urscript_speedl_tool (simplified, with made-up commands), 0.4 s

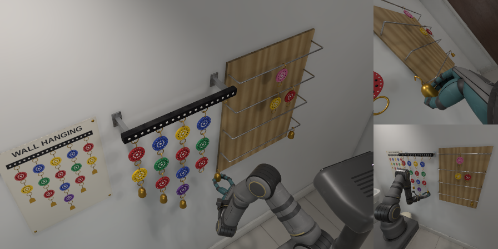R 138 1214 952, -55 0 84, 84 0 55, 24, tips 13 19 105, 18 56 106, 3 57 106. Base. Camera 2167, 0 69 72, 100 -1 0

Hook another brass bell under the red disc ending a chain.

speedl(in_tool([0.015, -0.103, 0.007, 0.00, 0.00, 0.00]), a=5)
rq_move(224)
set_thumb([0.000, 0.000, 0.000])
set_index([0.000, 0.000, 0.000])
set_middle([0.000, 0.000, 0.000])
set_base([0.000, 0.000, 0.000])
